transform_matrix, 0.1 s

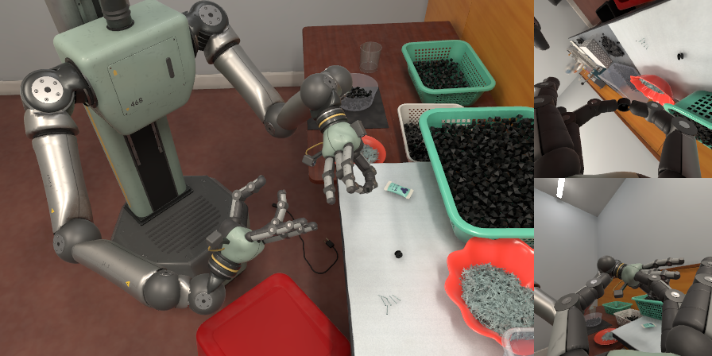R 651 -58 215, -3 80 60, 100 3 1, 35, tips 0 -28 145, 23 103 129, 0 25 147, -23 103 129. L 767 86 185, 84 -33 -44, 2 82 -57, 15, tips 0 18 129, 23 -90 138, 0 -14 130, -23 -91 138. Camera 1073 -409 813, -54 44 -72, 68 73 -6
right matrix: 0.015 0.999 -0.030 0.651 -0.603 0.033 0.797 -0.058 0.798 0.006 0.603 0.215; gripper: 0.035; thumb: 0.000 -0.028 0.145; index: 0.023 0.103 0.129; middle: 0.000 0.025 0.147; ring: -0.023 0.103 0.129
left matrix: -0.549 0.021 0.835 0.767 -0.465 0.823 -0.326 0.086 -0.694 -0.568 -0.442 0.185; gripper: 0.015; thumb: 0.000 0.018 0.129; index: 0.023 -0.090 0.138; middle: 0.000 -0.014 0.130; ring: -0.023 -0.091 0.138

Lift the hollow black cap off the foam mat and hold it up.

right matrix: 0.034 0.998 -0.055 0.658 -0.564 0.065 0.823 -0.045 0.825 0.003 0.565 0.214; thumb: 0.000 -0.027 0.144; index: 0.023 0.102 0.130; middle: 0.000 0.026 0.147; ring: -0.023 0.102 0.130
left matrix: -0.591 0.124 0.797 0.744 -0.511 0.707 -0.489 0.069 -0.624 -0.696 -0.354 0.227; gripper: 0.001; thumb: 0.000 0.016 0.128; middle: 0.000 -0.012 0.129
